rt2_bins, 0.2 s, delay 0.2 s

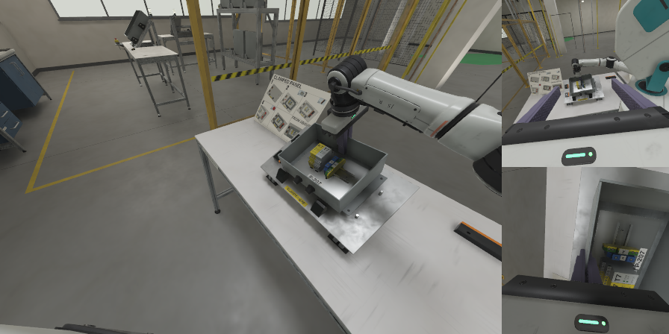R 648 -230 207, 22 -36 -90, -62 66 -42, 3. L 208 223 583, 58 -76 -29, -78 -62 3, 128. Base. Camera 154 12 545, 72 11 -68, 15 -99 0

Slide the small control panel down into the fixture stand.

0 129 126 121 131 126 130 255 128 128 128 128 128 128 0 128 128 128
